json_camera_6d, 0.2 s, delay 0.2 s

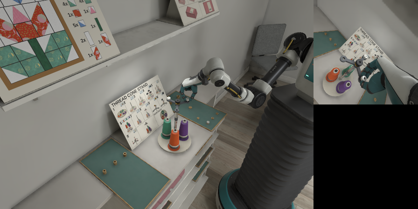R 163 -34 1094, -1 79 61, -92 -25 31, 12, tips 15 32 124, 24 59 125, 7 59 126, -10 42 58, -21 41 53. Base. Camera 941, 1 -80 -61
{"arm": {"position": [0.163, -0.034, 1.094], "rotation": [-0.394, 0.557, -0.731, -0.919, -0.248, 0.306], "gripper": 0.012, "thumb": [0.015, 0.032, 0.124], "index": [0.024, 0.059, 0.125], "middle": [0.007, 0.059, 0.126], "ring": [-0.010, 0.042, 0.058], "little": [-0.021, 0.041, 0.053]}, "base": [0.000, 0.000, 0.000]}

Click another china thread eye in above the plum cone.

{"arm": {"position": [0.163, -0.030, 1.097], "rotation": [-0.394, 0.557, -0.731, -0.919, -0.248, 0.306], "gripper": 0.000, "thumb": [0.015, 0.038, 0.123], "index": [0.023, 0.057, 0.125], "middle": [0.006, 0.056, 0.124], "ring": [-0.010, 0.042, 0.058], "little": [-0.021, 0.041, 0.053]}, "base": [0.000, 0.000, 0.000]}
